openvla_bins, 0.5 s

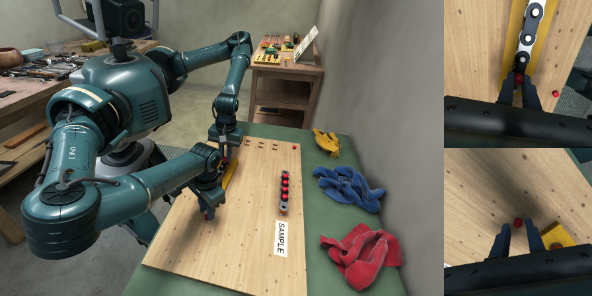R -44 190 668, -1 80 59, -64 -46 61, 27. L 12 34 814, -1 80 59, -94 -21 27, 15. Base. Camera 1444, 1 -81 -59

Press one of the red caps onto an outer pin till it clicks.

128 128 128 128 128 128 62 128 134 133 128 128 128 0 128 128 128
